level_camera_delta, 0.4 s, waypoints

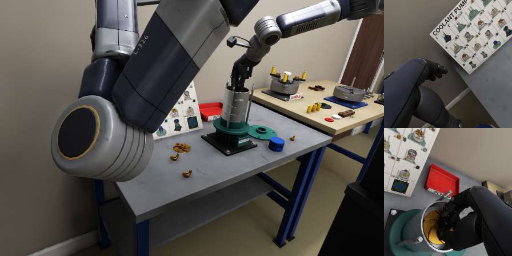R 196 250 905, 1 100 -1, -21 1 98, 16, tips 16 31 124, 25 62 125, 6 63 125, -10 40 62, -21 40 55. L -164 155 590, 0 100 0, 41 0 -91, 96, tips 15 12 123, 21 -106 124, 4 -106 125, -13 -107 122, -28 -104 102. Base. Camera 491, 4 43 90, 100 -8 0

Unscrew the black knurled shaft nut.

R502499500500417501485t500524490i497486495m500487494r500501495l500500497 L500500501500500500500 B500500500
